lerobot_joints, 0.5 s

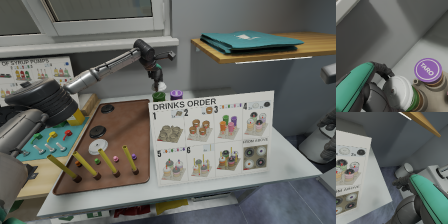R joints 77 77 -48 136 64 -102 76, 426 -284 235, 0 0 -100, 89 -46 0, 96, tips 15 -12 123, 21 106 124, 4 106 125, -13 107 122, -28 104 102. L joints 93 37 -75 68 59 -70 39, 704 242 181, 0 -1 -100, -99 -14 0, 72, tips 15 -3 124, 24 -91 125, 6 -90 125, -10 -42 59, -22 -41 53. Torso joints 224. Base. Camera 152 24 484, 73 23 -64, 27 -96 -4
{"right_j1.pos": 76.5, "right_j2.pos": 77.1, "right_j3.pos": -48.3, "right_j4.pos": 136.0, "right_j5.pos": 63.6, "right_j6.pos": -101.6, "right_j7.pos": 76.1, "right_grip.pos": 100, "right_thumb_x.pos": 15.0, "right_thumb_y.pos": -12.0, "right_thumb_z.pos": 123.1, "right_index_x.pos": 21.1, "right_index_y.pos": 105.6, "right_index_z.pos": 124.2, "right_middle_x.pos": 4.0, "right_middle_y.pos": 106.3, "right_middle_z.pos": 125.3, "right_ring_x.pos": -12.5, "right_ring_y.pos": 106.7, "right_ring_z.pos": 121.6, "right_little_x.pos": -28.1, "right_little_y.pos": 104.4, "right_little_z.pos": 102.2, "left_j1.pos": 93.4, "left_j2.pos": 37.3, "left_j3.pos": -74.6, "left_j4.pos": 67.7, "left_j5.pos": 59.1, "left_j6.pos": -70.3, "left_j7.pos": 39.3, "left_grip.pos": 75, "left_thumb_x.pos": 14.9, "left_thumb_y.pos": -3.2, "left_thumb_z.pos": 124.3, "left_index_x.pos": 23.9, "left_index_y.pos": -90.6, "left_index_z.pos": 125.4, "left_middle_x.pos": 6.0, "left_middle_y.pos": -90.1, "left_middle_z.pos": 125.4, "left_ring_x.pos": -9.7, "left_ring_y.pos": -41.5, "left_ring_z.pos": 58.7, "left_little_x.pos": -21.7, "left_little_y.pos": -40.8, "left_little_z.pos": 53.5, "t1.pos": 223.8, "forward.pos": 0.0, "left.pos": 0.0, "turn_left.pos": 0.0}

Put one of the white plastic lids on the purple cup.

{"right_j1.pos": 76.7, "right_j2.pos": 77.0, "right_j3.pos": -48.1, "right_j4.pos": 136.0, "right_j5.pos": 63.8, "right_j6.pos": -101.8, "right_j7.pos": 76.1, "right_grip.pos": 100, "right_thumb_x.pos": 14.9, "right_thumb_y.pos": -12.0, "right_thumb_z.pos": 123.1, "right_index_x.pos": 21.1, "right_index_y.pos": 105.6, "right_index_z.pos": 124.2, "right_middle_x.pos": 3.9, "right_middle_y.pos": 106.3, "right_middle_z.pos": 125.3, "right_ring_x.pos": -12.6, "right_ring_y.pos": 106.7, "right_ring_z.pos": 121.6, "right_little_x.pos": -28.1, "right_little_y.pos": 104.3, "right_little_z.pos": 102.2, "left_j1.pos": 96.6, "left_j2.pos": 19.9, "left_j3.pos": -74.7, "left_j4.pos": 47.2, "left_j5.pos": 63.8, "left_j6.pos": -65.3, "left_j7.pos": 25.7, "left_grip.pos": 60, "left_thumb_x.pos": 14.9, "left_thumb_y.pos": -9.3, "left_thumb_z.pos": 124.5, "left_index_x.pos": 23.6, "left_index_y.pos": -88.6, "left_index_z.pos": 125.7, "left_middle_x.pos": 6.0, "left_middle_y.pos": -87.1, "left_middle_z.pos": 125.2, "left_ring_x.pos": -9.7, "left_ring_y.pos": -41.6, "left_ring_z.pos": 58.5, "left_little_x.pos": -21.3, "left_little_y.pos": -40.0, "left_little_z.pos": 54.2, "t1.pos": 222.9, "forward.pos": 0.1, "left.pos": -0.1, "turn_left.pos": 0.0}
